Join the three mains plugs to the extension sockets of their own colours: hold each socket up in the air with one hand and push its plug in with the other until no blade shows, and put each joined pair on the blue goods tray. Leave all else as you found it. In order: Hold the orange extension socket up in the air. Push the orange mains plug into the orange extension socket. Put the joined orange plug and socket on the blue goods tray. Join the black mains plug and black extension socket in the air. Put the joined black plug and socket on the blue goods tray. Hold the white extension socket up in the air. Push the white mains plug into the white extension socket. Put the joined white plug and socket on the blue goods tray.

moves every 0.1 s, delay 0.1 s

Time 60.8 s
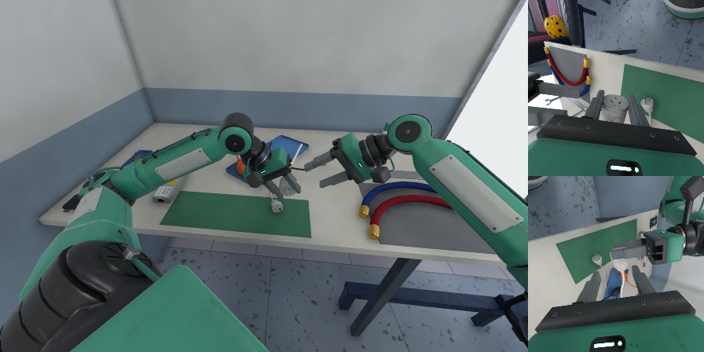C538 R532582355427564522434425501058e612580265 L521594352562578501423561520043e405594348

L515494494501502495500
L505497497501501498500
hold
hold
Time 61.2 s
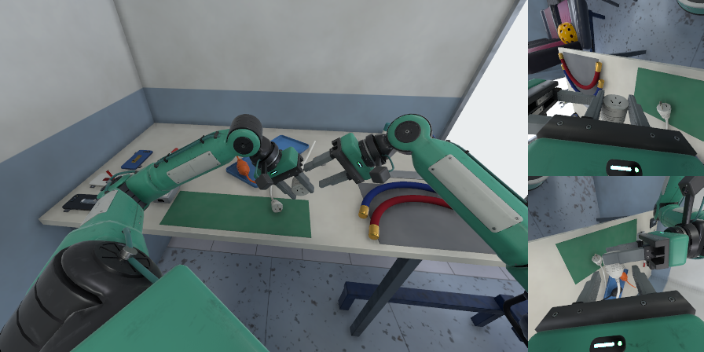C538 R531582355427564522434425501058e612580265 L526593350565576501426563523043e409596349

R498502500
R495506501
R490511503
R486514504
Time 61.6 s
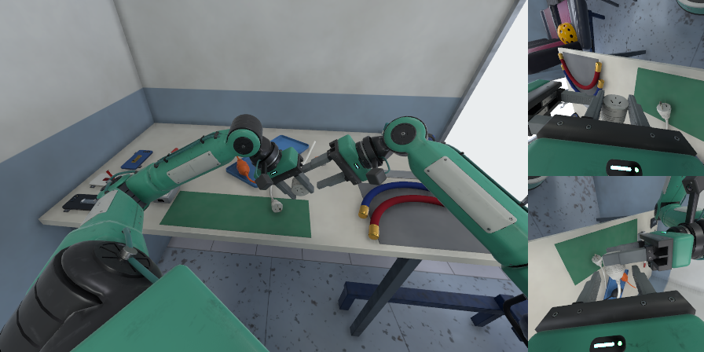C538 R529585356427564522434425501058e610581266 L525593351565576501426563523043e408596349

R484514504
R485513503501499500500
R490509502
R494505500
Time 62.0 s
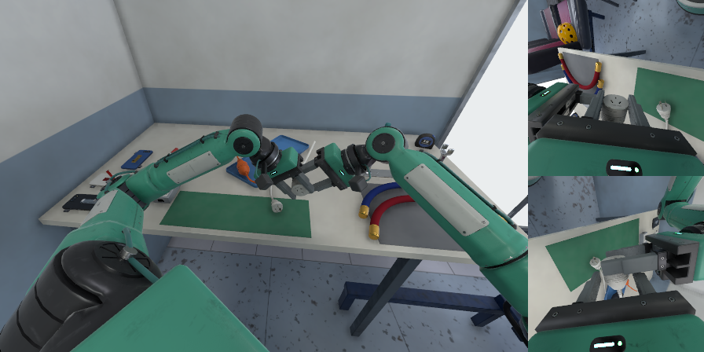C538 R523591358426564522434425500058e606584268 L526593350565576501426563523043e409596349

R497501499
hold
R500499499
R501499499500500500460
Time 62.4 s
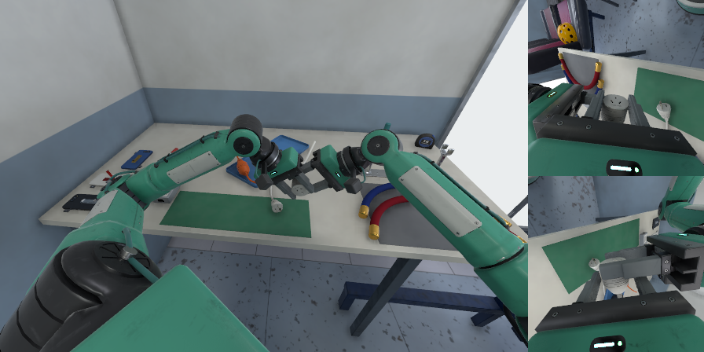C538 R522592358426564522434425500058e606585268 L526593350565576501426563523043e409596349

R501499499500500500460
R500499498500500500460
R500499498500501500490
R500499498500500500490
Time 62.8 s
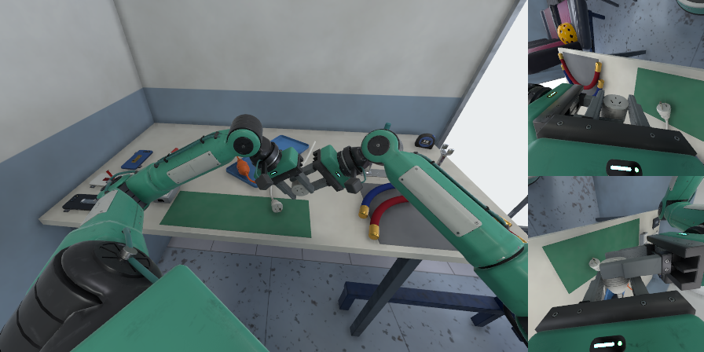C538 R523592358427564522434425500043e606585268 L526593350565576500426563523043e409596349

R500499499500500500490
hold
hold
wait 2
L500499499500500500516
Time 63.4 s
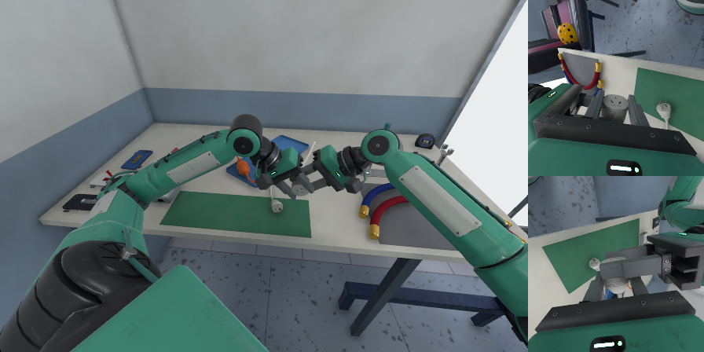C538 R523592358426564522434425500043e605585268 L526593350565576501426563523043e409596349

hold
hold
hold
R501499500 L499498497
R503499503 L498498496
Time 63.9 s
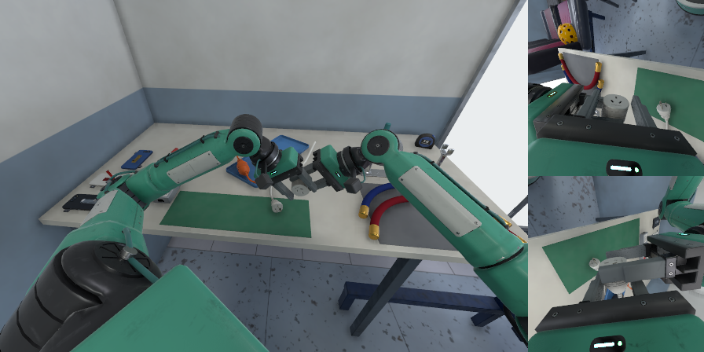C538 R523592358427564522434425500043e605585268 L525593351565576500426563523059e408596349

R505497507499503500500 L496498495500499500500
R506493511497506500500e498488505 L493497495498498500500
R506487513494510499500 L488495499495496499500
R506481512491514499500 L484495504492494499500
